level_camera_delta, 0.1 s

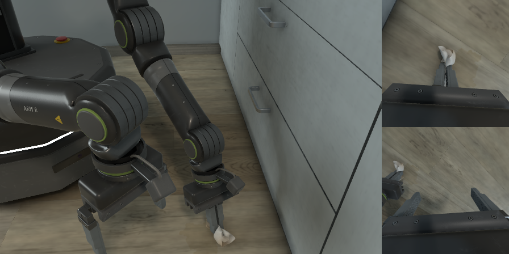R -93 406 313, 0 100 0, -66 0 -75, 110. L 57 592 445, 15 96 -25, -86 0 -51, 4. Camera 607, 0 58 82, 100 0 0

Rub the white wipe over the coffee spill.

R500500500500500500500 L529501526497500498502
